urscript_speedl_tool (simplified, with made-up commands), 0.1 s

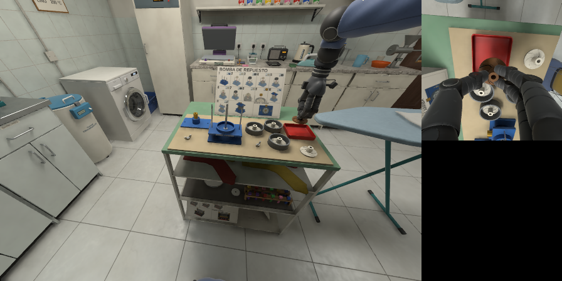R 449 338 621, 0 100 -1, -14 -1 -99, 10, tips 0 -17 176, 15 14 177, -15 16 178. Base. Camera 465, 0 63 78, 100 0 0

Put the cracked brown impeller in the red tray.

speedl(in_tool([0.067, -0.009, 0.120, 0.00, 0.00, 0.00]), a=5)
rq_move(255)
set_thumb([0.000, 0.000, 0.000])
set_index([0.000, 0.000, 0.000])
set_middle([0.000, 0.000, 0.000])
set_base([0.000, 0.000, 0.00])
